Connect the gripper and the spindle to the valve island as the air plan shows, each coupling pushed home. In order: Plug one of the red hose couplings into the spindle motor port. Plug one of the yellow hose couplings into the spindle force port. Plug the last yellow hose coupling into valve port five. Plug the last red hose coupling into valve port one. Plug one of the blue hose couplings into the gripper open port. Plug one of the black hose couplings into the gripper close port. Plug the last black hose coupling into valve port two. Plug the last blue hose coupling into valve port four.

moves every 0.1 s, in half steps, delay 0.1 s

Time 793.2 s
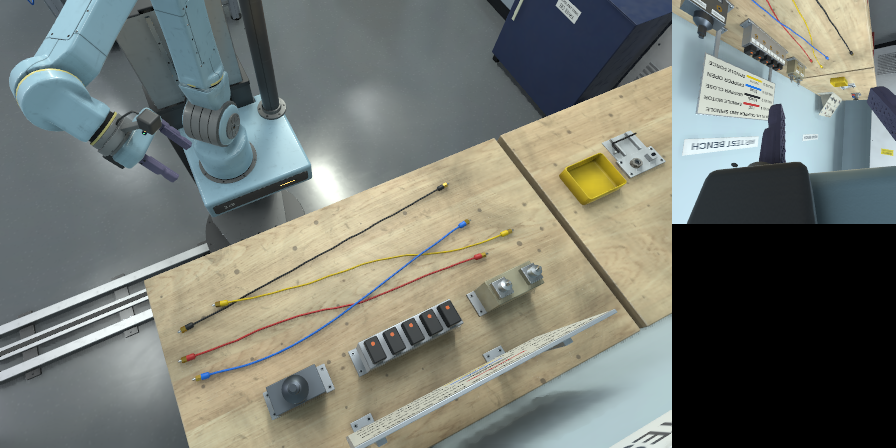C564 R435649342565573480503523597072e427603429

hold
B500500504
B500500515
B500500529
B500500543
B500500554
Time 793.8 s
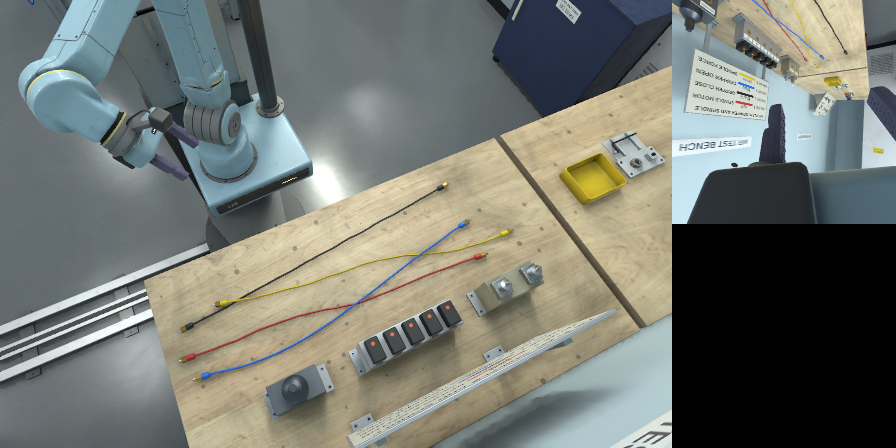C564 R440649343566573484497523597072e427603429

B500500564
B500500568
B500500571
B500500571
B500500567
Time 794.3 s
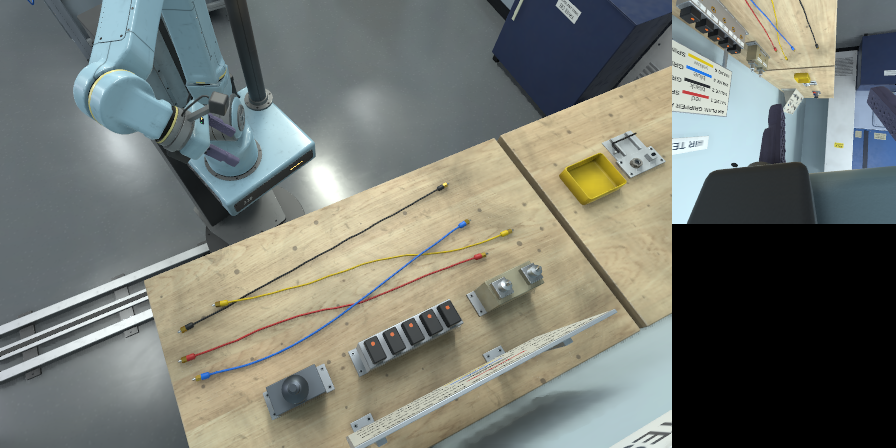C564 R461649352568573502473523593072e427603432

B500500559
B500500549
B500500537
B500500524
hold
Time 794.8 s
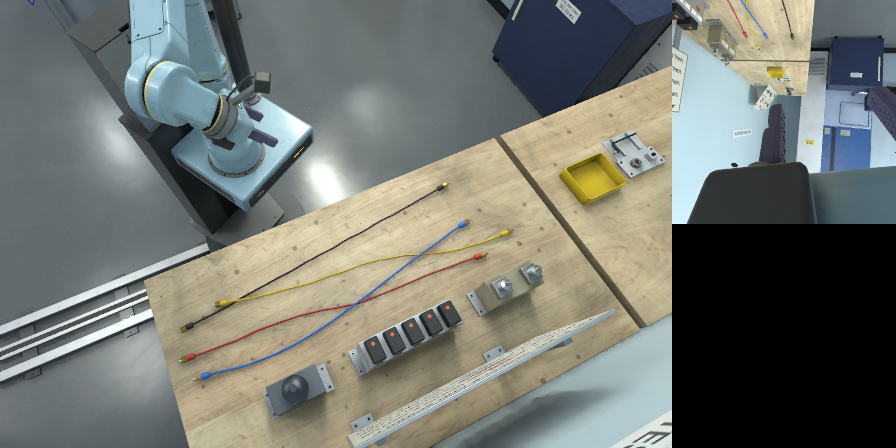C564 R475649362567573515455523586072e426603434

hold
hold
hold
hold
R497504494498500504460
R492510488498502510460
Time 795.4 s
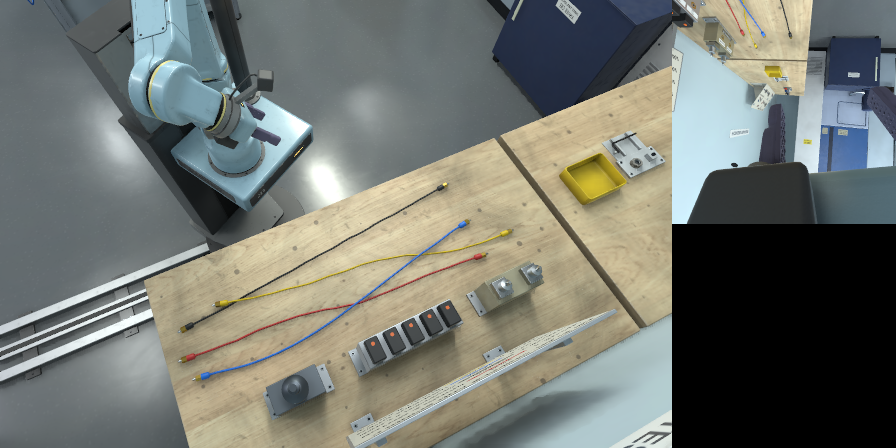C564 R476649363566573515455523586072e426603434

R485518478497504514460
R481524468494504517462
R476532459494504520500
R472538452495504521500
R470540449495504521500
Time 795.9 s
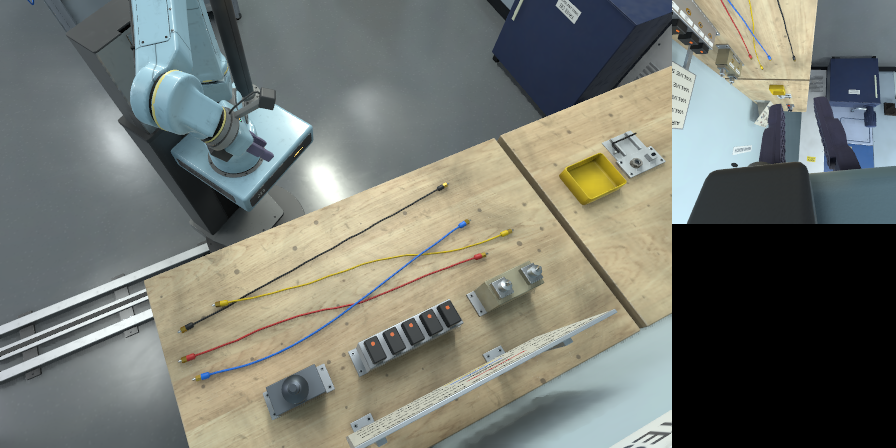C564 R472655356556582510454521586023e427603429

R471538448494502520500
R470538449494504520500
R468540448494504520500
R470540449495504518500
R470538449495504518500
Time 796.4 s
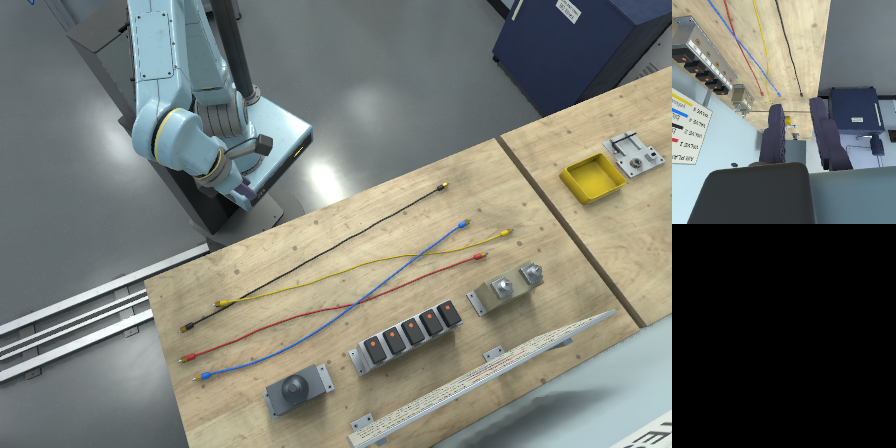C564 R463666341540592504453516587023e429603417

R470538449494504520500
R470538449494504520500
R471538451494504520500
R470538449494504520500
R470538449494504520500
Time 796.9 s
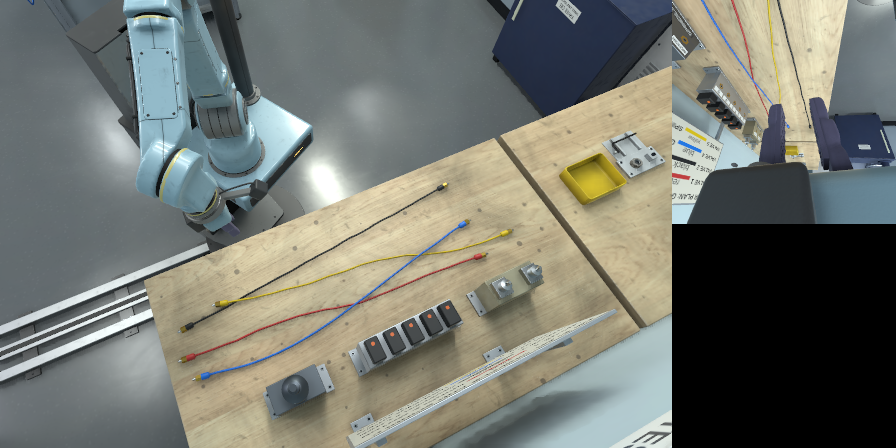C564 R455676327523597498454512588023e431604405

R470538449494504520500
R470536449494504520500
R470536449494504520500
R470538449494504520500
R471538451494504520500
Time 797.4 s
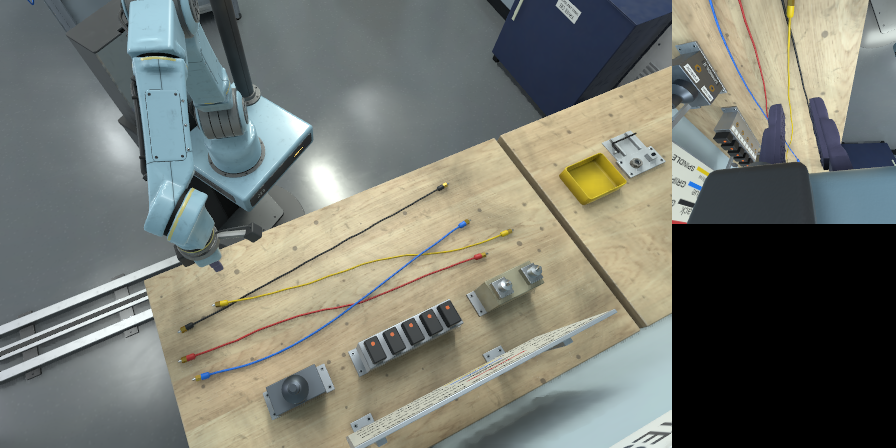C564 R446687313504600492455509589023e434607392

R470538449494504520500
R470536449495504518500
R470536449494504520500e509522451
R470538449494504520500
R470536449494504520500
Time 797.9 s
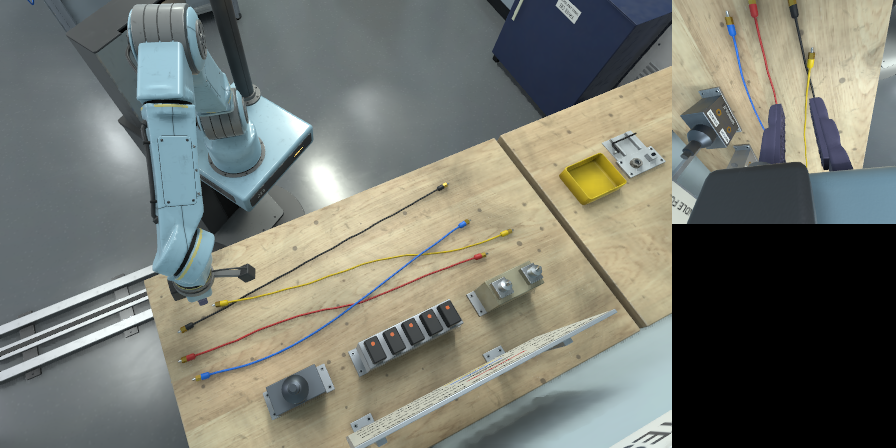C564 R438697299486598487457505590023e437613378

R470540449494504520500
R471552451494504520500
R469566452494502520500
R472582452494502520500
R472592455494504520500
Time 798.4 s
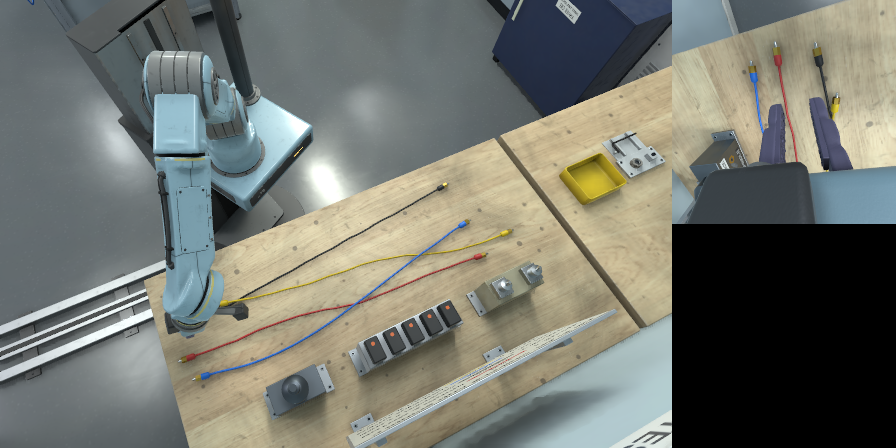C564 R428713284466592483459502591023e445625360

R479588465494504520500
R484576477494504520500
R491556487495504515500
R496536493497502511500e523528481
R499516499498500507500
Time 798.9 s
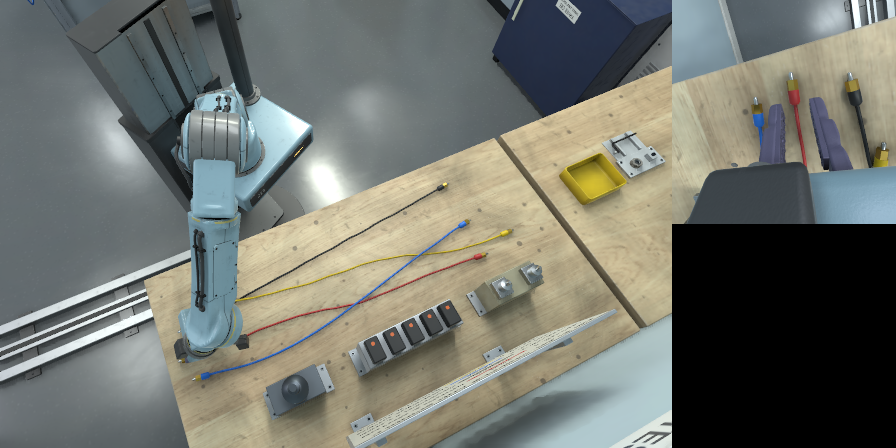C564 R424732276451585480462500593023e454637349

hold
hold
hold
R494514500500504500500
R493528498
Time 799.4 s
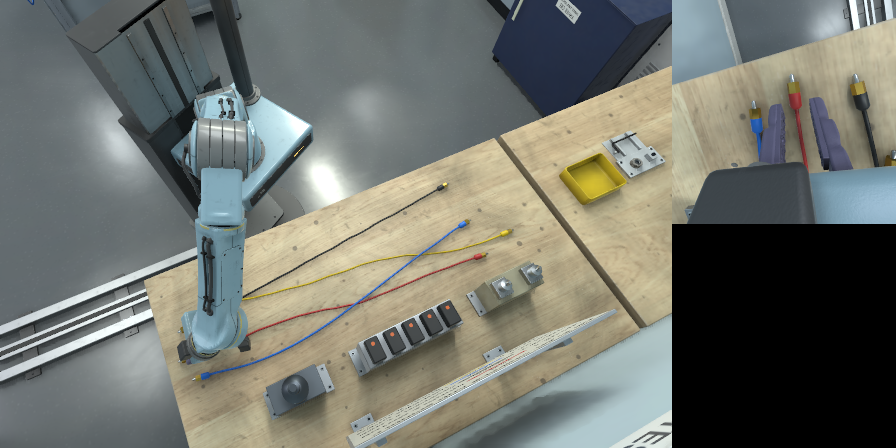C564 R423734276449583479462500593023e455639348

R492534497500504500500
R493528498499504499500
R496520498
R500512500
R500506500
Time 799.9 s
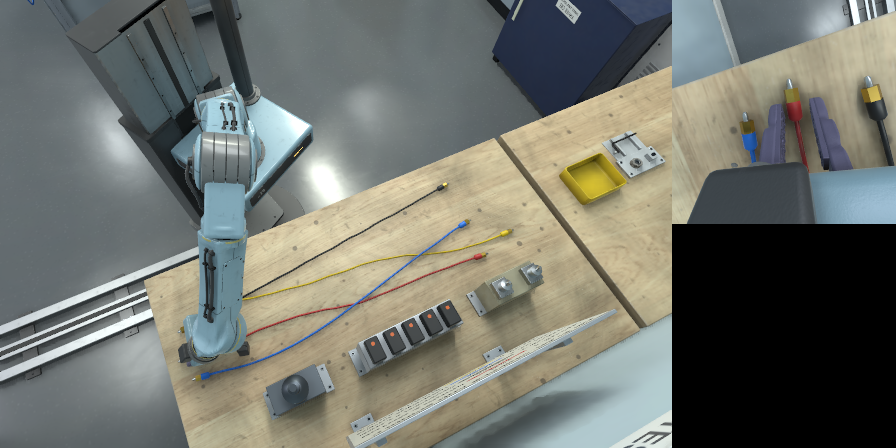C564 R421741276448583481466500594023e456644345

R500502500
hold
R500500500500500500477
hold
hold
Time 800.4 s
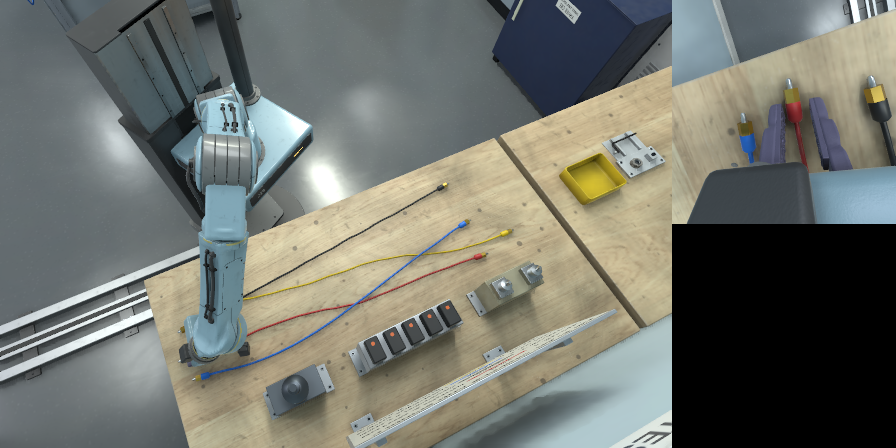C564 R422742276448583481466500594020e456644344

hold
hold
hold
R501498499
R501488499500498500500
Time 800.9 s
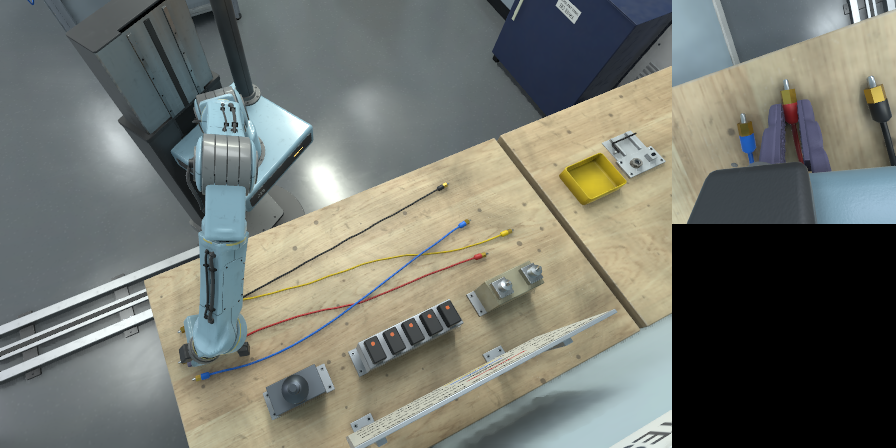C564 R422742276448583481466500594012e456644344

R503474500500494500500
R508458503500482500500
R518446502501470501500
R528438504501464501500
R539442507500462500500
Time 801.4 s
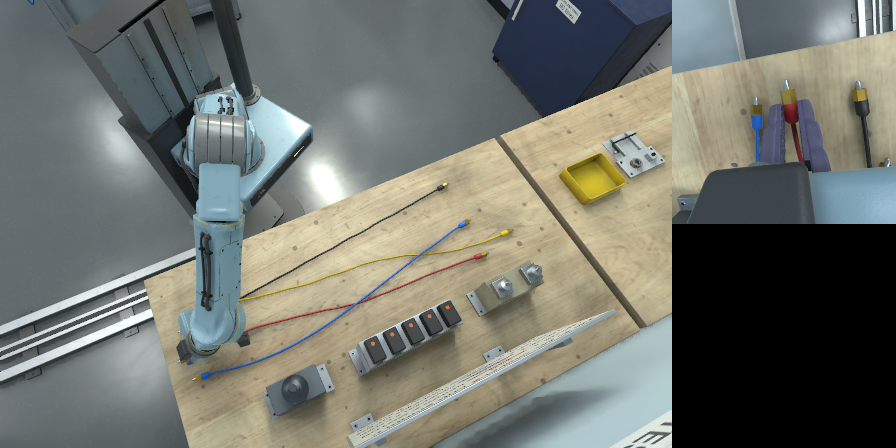C564 R424732276452583473451500587012e455637349

R548452510500462500500
R552468512500464500500
R553484511500464500500
R552494512500464500500
R553500514500464500500
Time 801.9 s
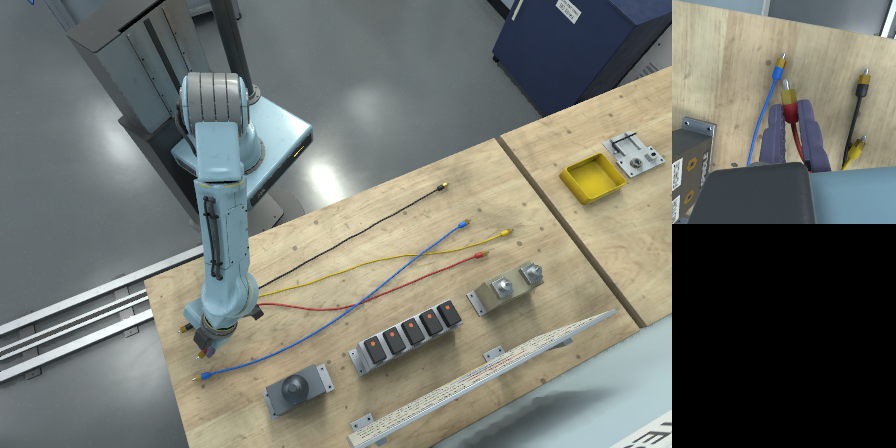C564 R438722279464583457423500564012e454627361

R555500512499464499500
R555500512499462499500
R553500514501462499500e491488514
R553500514500464500500e490490512
R555500515500464500500e494492511
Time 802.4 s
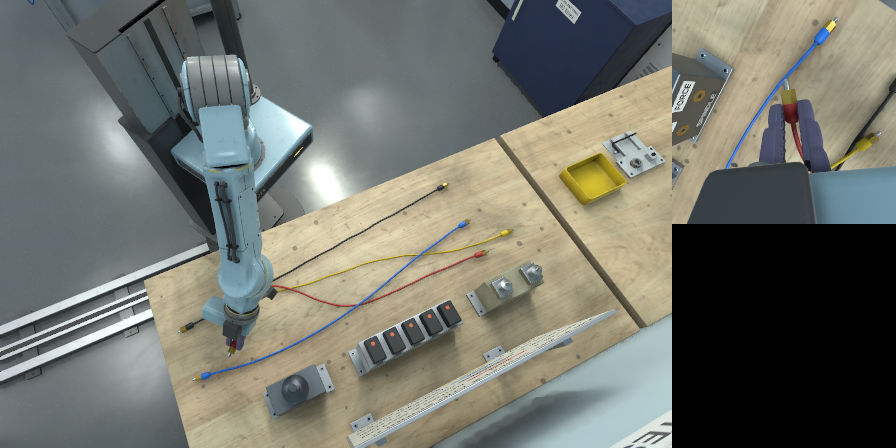C564 R453722282482583448405500533012e455623366

R557500515500464500500
R555500515500462500500
R555500515500462500500
R553500514500462500500
R555500509501462499500
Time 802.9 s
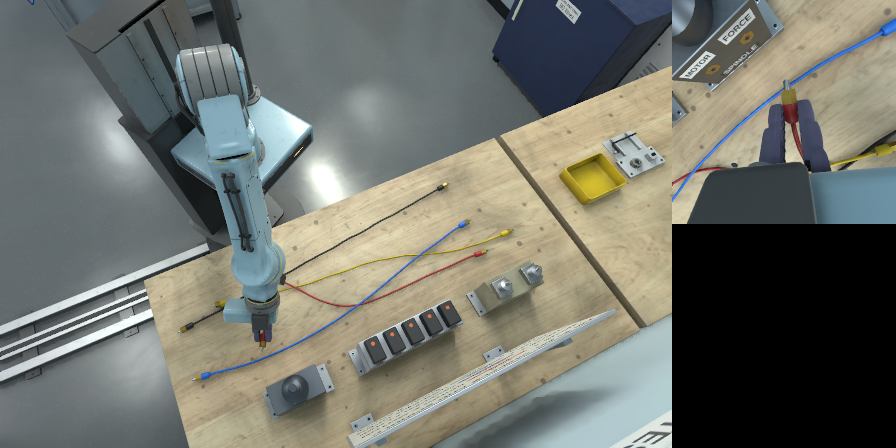C564 R468722286501583444400500498012e454621369

R555500501501462499500
R550500486500464500500
R543502476500466500500
R529500476499470499500
R516498479499478499500
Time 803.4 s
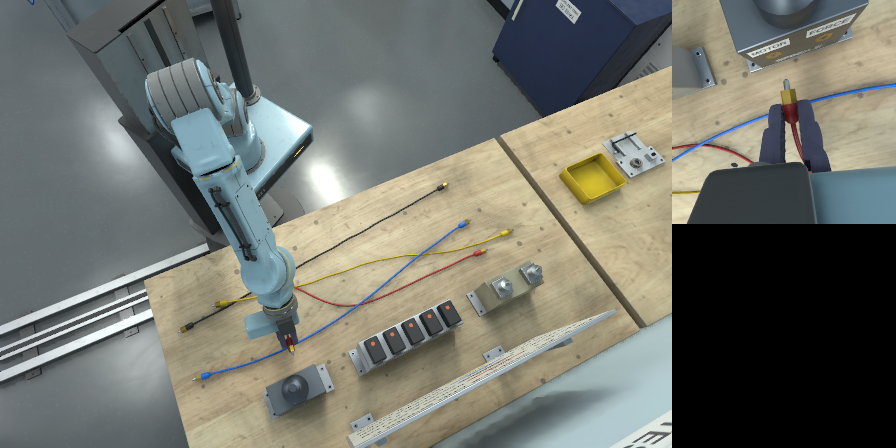C564 R482722284520584449407500464012e443623362

R509498489499488499500
R502500496501496499500
hold
hold
R503516500
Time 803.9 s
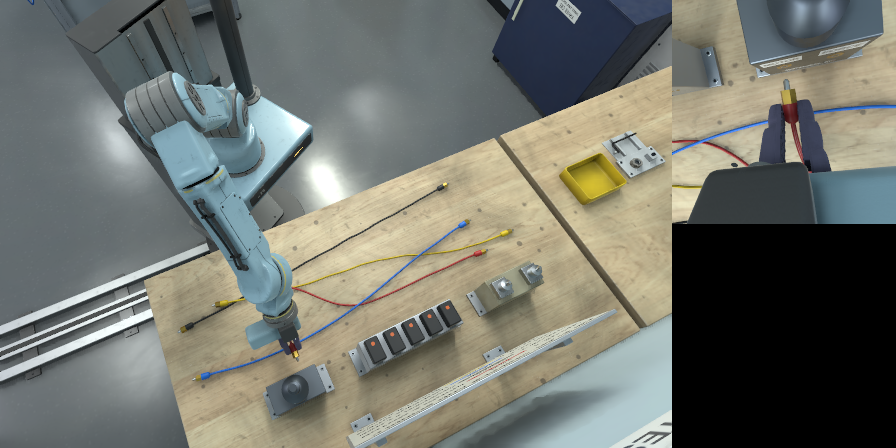C564 R483722282524583450410500456012e436626357

R503530497
R505536493
R505532490
R505524490
R505518490
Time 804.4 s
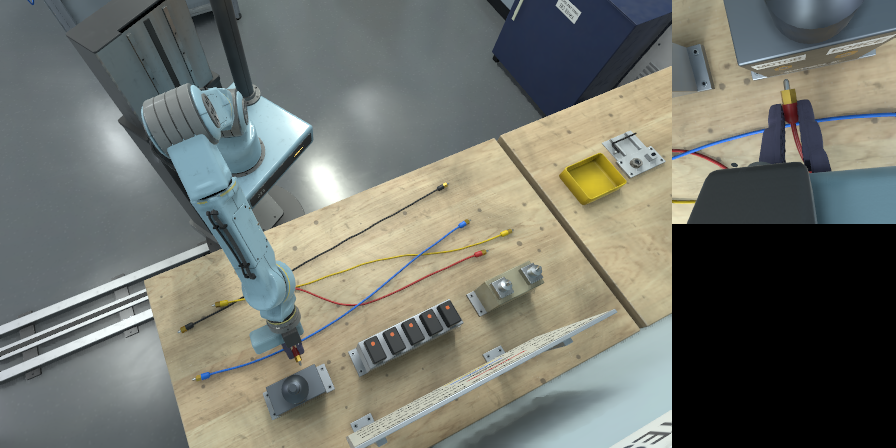C564 R484730280524583451410501456012e442630354

R505508490
R506502489
R506500486
R506500486
R505500485
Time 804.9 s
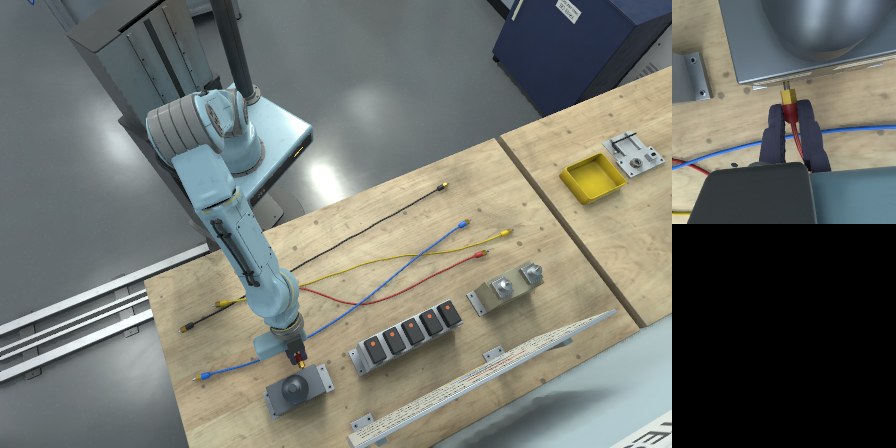C564 R486731277524583451410500456012e442632351

R506500483
R508500482
R506500483
hold
hold
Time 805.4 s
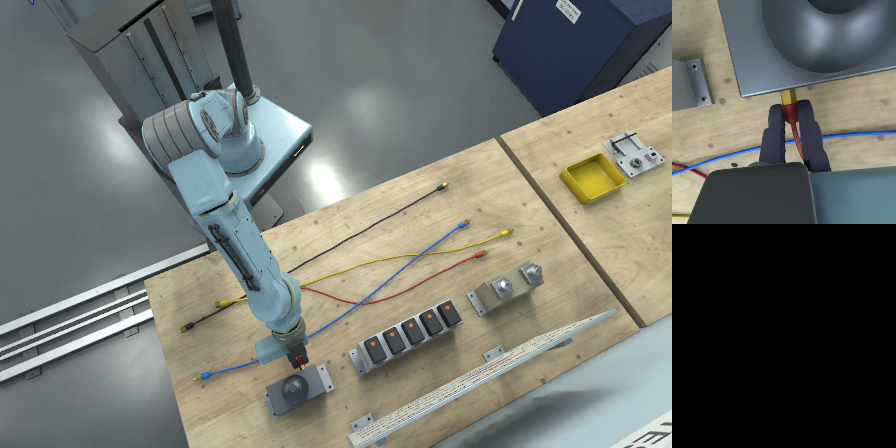C564 R487731276524584451410500457012e441634349

R502500493
R500500500497500500514
R499500501497500500510
hold
R499500499500500500500
R499498501
